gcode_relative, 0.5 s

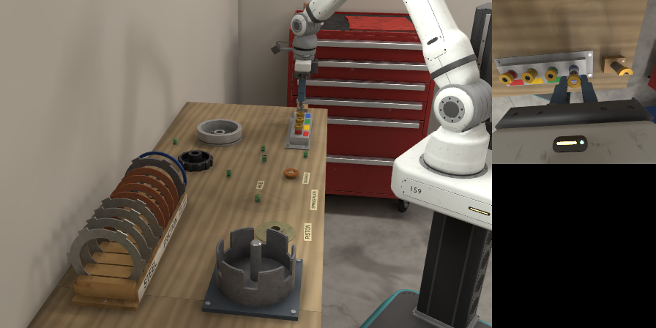R -16 -522 96, 0 -1 -100, -85 -53 0, 24. Base. Camera 1360 407 666, -69 -58 -44, -64 76 0

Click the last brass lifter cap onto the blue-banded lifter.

G91 G1 X-0.4 Y-0.3 Z-24.0 A0.0 B0.0 C0.0 S0.0
